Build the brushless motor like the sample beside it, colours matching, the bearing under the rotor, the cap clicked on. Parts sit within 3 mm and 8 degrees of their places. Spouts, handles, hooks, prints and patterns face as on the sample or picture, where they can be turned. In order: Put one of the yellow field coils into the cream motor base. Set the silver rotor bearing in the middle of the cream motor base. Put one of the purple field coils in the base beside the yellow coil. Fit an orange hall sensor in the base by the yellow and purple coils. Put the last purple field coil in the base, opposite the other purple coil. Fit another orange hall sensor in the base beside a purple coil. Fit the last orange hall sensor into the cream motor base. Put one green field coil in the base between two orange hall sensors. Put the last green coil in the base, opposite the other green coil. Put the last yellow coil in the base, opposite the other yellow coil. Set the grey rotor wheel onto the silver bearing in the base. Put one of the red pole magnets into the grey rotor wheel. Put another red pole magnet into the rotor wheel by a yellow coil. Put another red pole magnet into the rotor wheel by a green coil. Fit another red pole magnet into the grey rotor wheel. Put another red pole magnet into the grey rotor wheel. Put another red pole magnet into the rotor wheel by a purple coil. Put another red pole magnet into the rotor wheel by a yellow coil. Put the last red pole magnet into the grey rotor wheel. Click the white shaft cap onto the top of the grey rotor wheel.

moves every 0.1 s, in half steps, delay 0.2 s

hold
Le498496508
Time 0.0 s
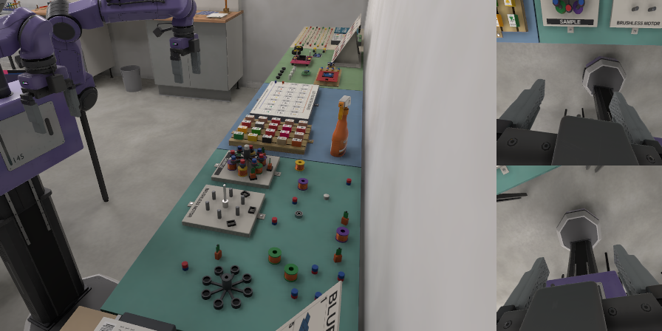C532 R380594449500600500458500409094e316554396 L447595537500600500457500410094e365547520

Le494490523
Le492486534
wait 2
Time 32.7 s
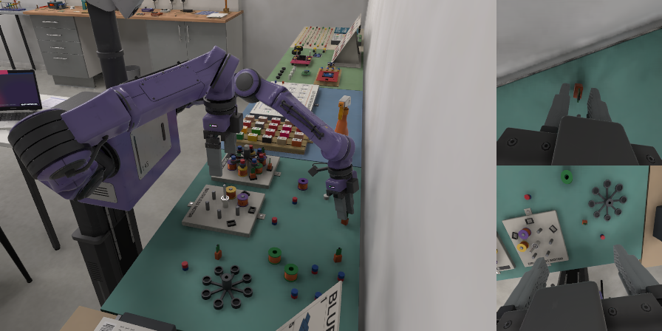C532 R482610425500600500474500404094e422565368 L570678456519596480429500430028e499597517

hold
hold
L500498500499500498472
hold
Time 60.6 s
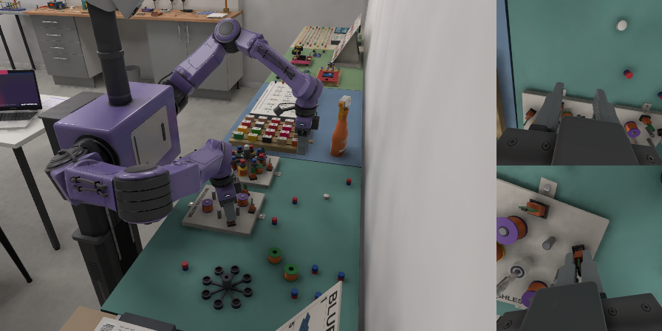C532 R483673451513599503525500403011e451593373 L542650511500600500473500404044e482567562

R500506500
R500510500
R500514500
R500520500
R500524500
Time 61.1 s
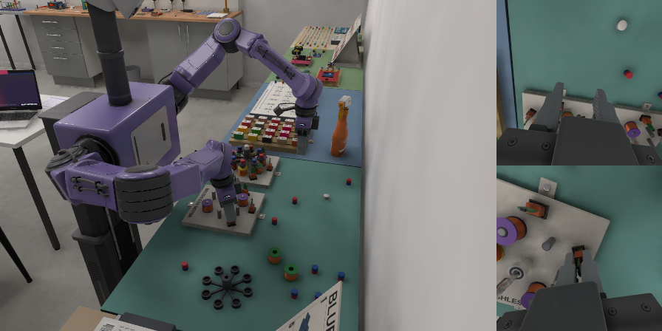C532 R484674451513599503525500403011e452593374 L542650511500600500473500404044e482567562

R500520500
hold
hold
hold
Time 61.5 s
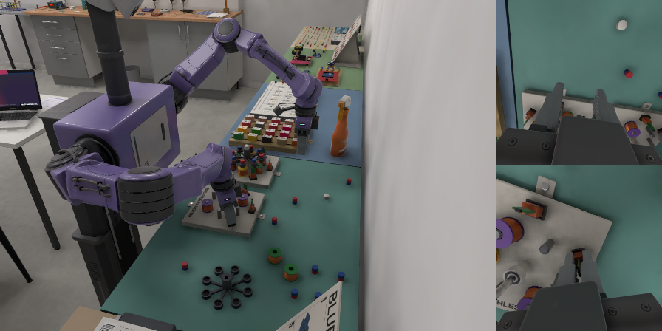C532 R484676452514599503525500403011e453594374 L542650512500600500473500404044e482567562

R500506500
R500502500
R500500500
R500500500500500500510
R500500500500500500509
hold
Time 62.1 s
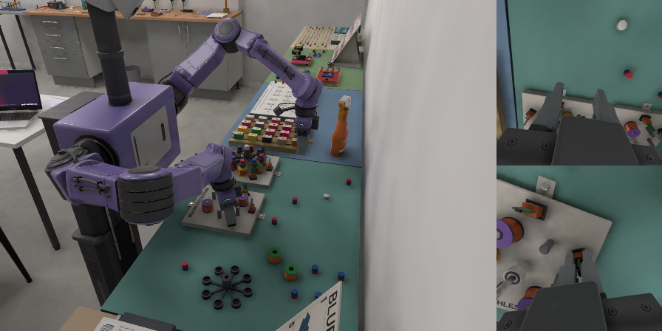C532 R484676452514599503525500403011e452594374 L542650511500600500473500404044e482567562

hold
R499496498
R500478500e494496495
R500454500e488482493
R502428499e482466495
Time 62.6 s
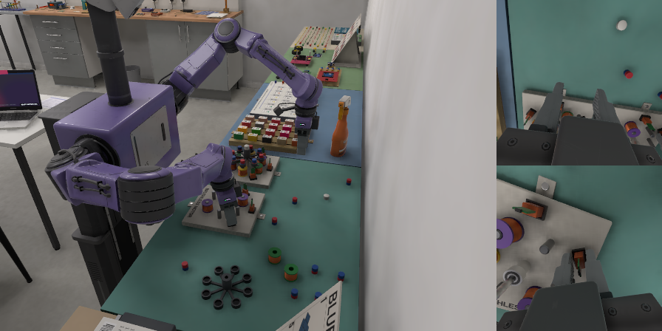C532 R484676452514599503525500403020e452594374 L542650512500600500473500404044e482567562

R508416490499500503500e476460490
R532434466499500506500e475478481
R562462435498500508500e476504473
R584494413497500509500e484522472
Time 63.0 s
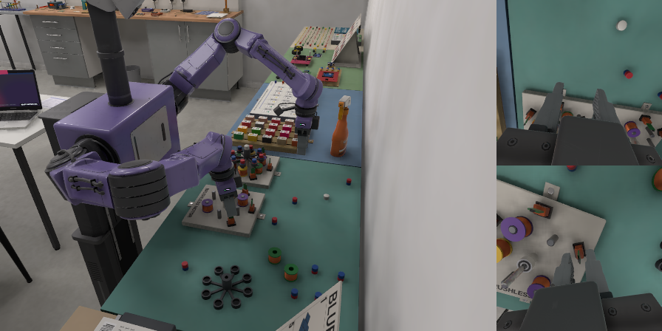C532 R484666451513599503525500403020e450589373 L542650511500600500473500404044e482567562

R591514403498500511532e493534478
R593528402497500509500e500536486
R591534406497500509500e505534494
R582544415497500509500e514536503
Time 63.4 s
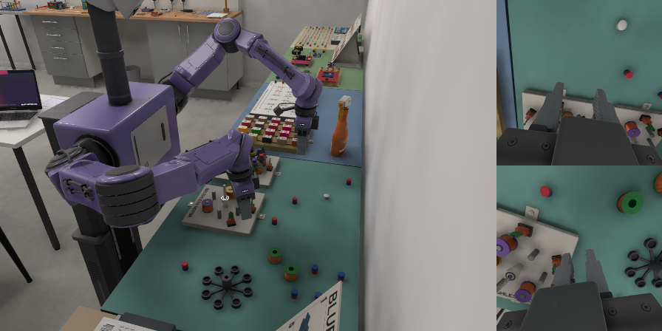C532 R499662436507600502525501403043e446593368 L542650511500600500473500404044e482567562

R570552425496500508500e520542508
R547554448497500507500e517536508
R527548472
R510530490
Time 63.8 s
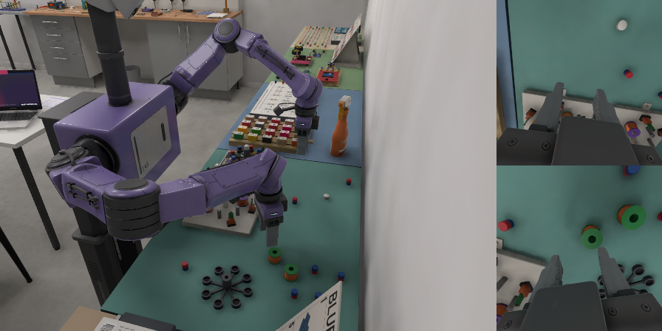C532 R511669423501600501525501403052e448598368 L542650512500600500473500404044e482567562

R503514498
hold
hold
hold
